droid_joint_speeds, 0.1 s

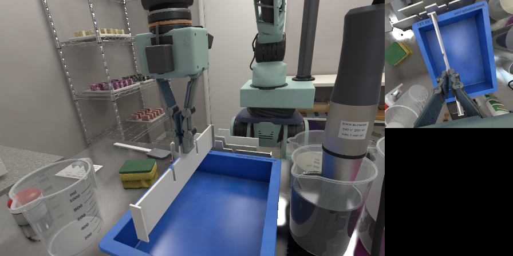R joints -3 46 -23 65 17 73 -18, 639 -98 178, -1 -1 -100, 1 100 -1, 3. Torso joints 431. Base. Camera 931 62 334, -84 -40 -37, -40 91 -9

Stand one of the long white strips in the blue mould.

[0.03, 0.03, 0.04, 0.05, 0.04, -0.07, -0.06, 1.00, 0.000, 0.000, 0.000, 0.00]
